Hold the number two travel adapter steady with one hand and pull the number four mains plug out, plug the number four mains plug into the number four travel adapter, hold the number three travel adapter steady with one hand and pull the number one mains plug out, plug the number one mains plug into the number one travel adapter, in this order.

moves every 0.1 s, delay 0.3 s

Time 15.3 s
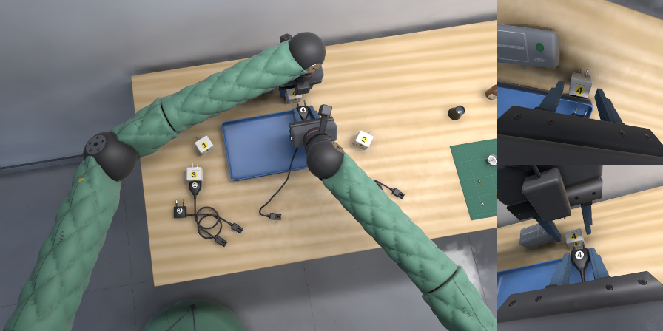C579 R537750336487562577599500516033e612696189 L532756351500600500598500518058e419717294

hold
hold
L499498499500500500467
hold
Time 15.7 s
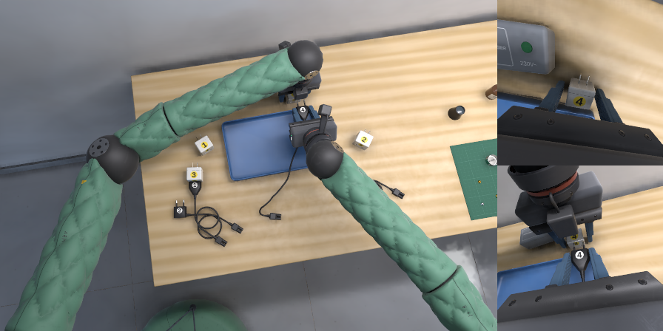C579 R537749336487562577599500516033e612696189 L532761351500600500598500519058e419719293

R499499499
hold
R499499500 L499497500
R499499502e495500507 L499493502
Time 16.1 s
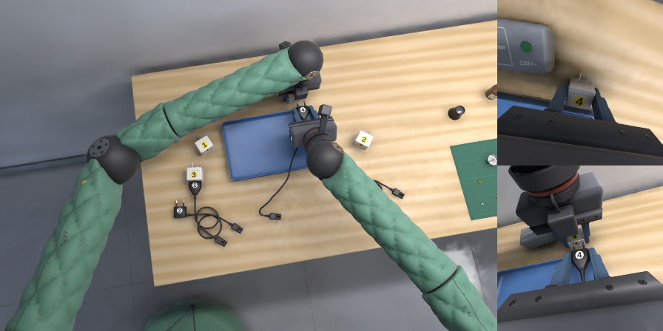C579 R537749336487562577599500516033e612696189 L532761351500600500598500519040e419719293

R497501509e490501513 L500488508e513490499
R495504519e484503521 L500483517500501500500
R495506522 L500482521
R496505519 L500488517501501499500
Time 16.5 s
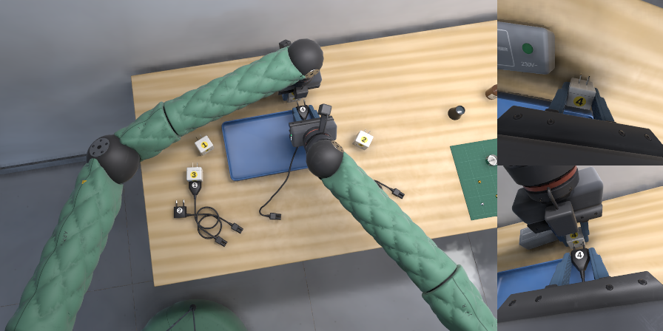C579 R536750338487562577599500517033e611696190 L532759352500600500598500519039e420717294

R497502511 L500493510501501499500
R497499504 L499495503
hold
hold
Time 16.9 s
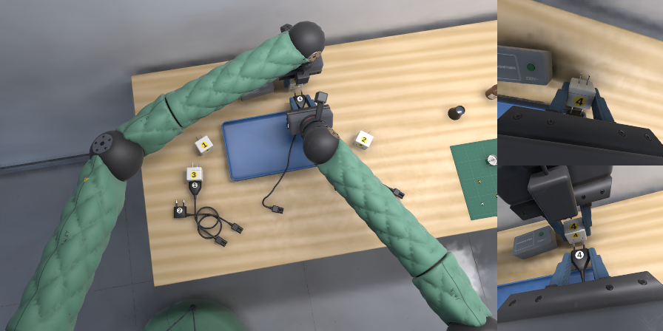C579 R535753346487562577599500517033e606697196 L532754360500600500599500517039e423712294

hold
hold
hold
R500499499 L500499500
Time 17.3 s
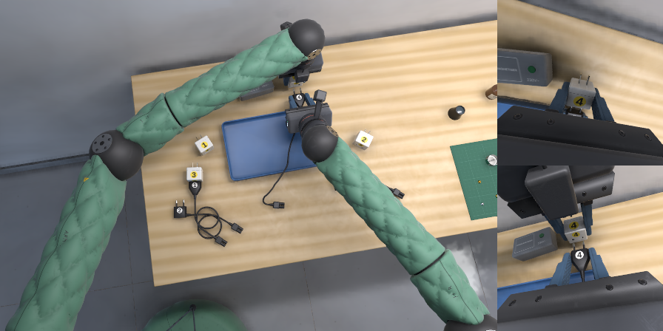C579 R535752347487562577599500516033e606697197 L532754360500600500599500517039e423712294

R500499498
hold
hold
hold
R499499501500498500500
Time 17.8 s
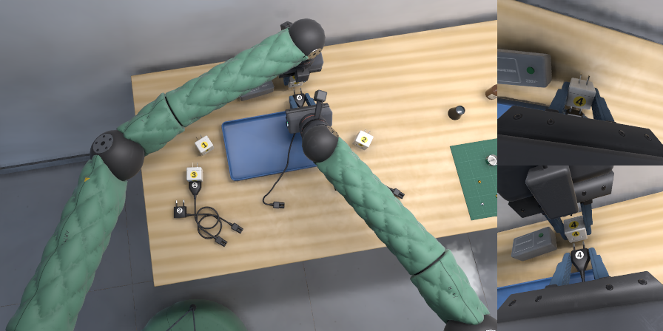C579 R535753346487562577599500516033e606697196 L532754360500600500599500517039e424712294

R499500504500497500500 L499499499
R498499507500498500500
R497499508
R497499507
R498499504
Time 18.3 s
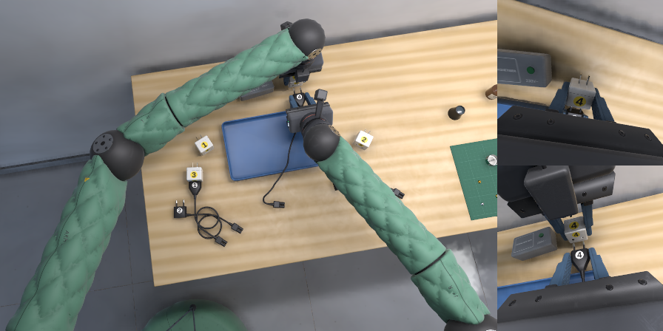C579 R535753348485562577598500519033e605696198 L532754360500600500599500517039e424712294

R499498502
hold
hold
hold
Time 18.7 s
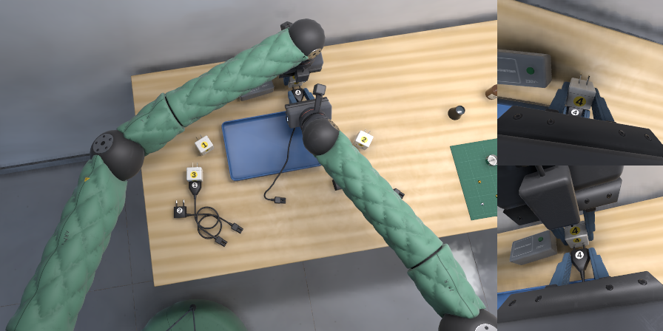C579 R534753351485562577598500519033e604696199 L532754360500600500599500517039e424712294

R499498502
R498498505
R497498510e488500513
R497498514
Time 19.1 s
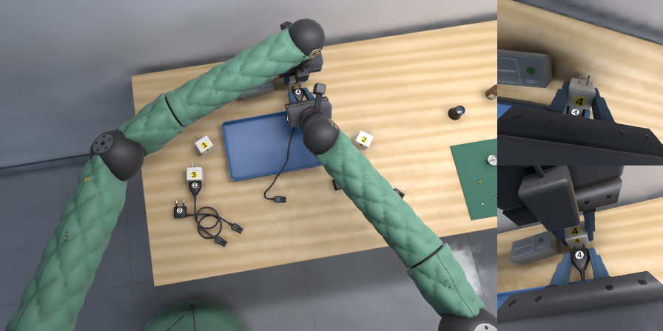C579 R534753351484562577598501520033e604696200 L532754360500600500599500517039e424712294

R496498517
R497498518
R497498516
R498498513 L503498490498501500500
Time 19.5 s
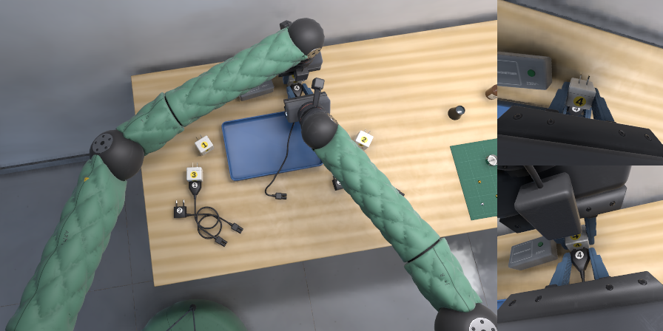C579 R533753354484563576598501520033e602695202 L532754362500600501598500517039e424712294

R500497506
R501498498
R502501492 L502502489
R501505490 L501506493
